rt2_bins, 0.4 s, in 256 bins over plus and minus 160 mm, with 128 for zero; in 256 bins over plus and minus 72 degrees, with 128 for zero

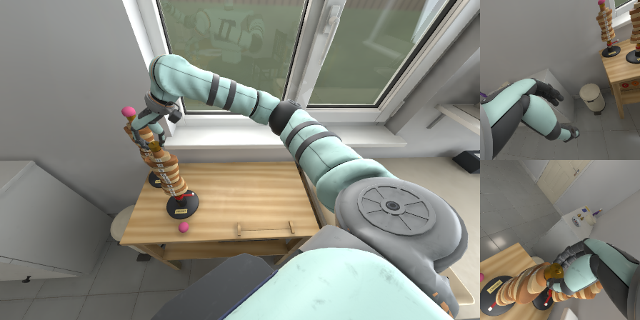R 499 -26 365, 0 -1 -100, 39 92 -1, 22, tips 11 23 104, 19 58 105, 4 57 105. L 220 500 406, 0 -21 -98, -100 -1 0, 51, tips 12 -7 104, 18 -71 105, 3 -71 105. Base. Head -33 45. Camera 90 -42 682, 55 -38 -74, -54 -84 3

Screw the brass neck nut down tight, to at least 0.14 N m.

0 128 129 128 128 128 42 233 129 127 128 128 129 128 128 128 128 128 128 128 128 128 128 93 128 128 128 128 128 128 128 128 128 128 128 128 128 128
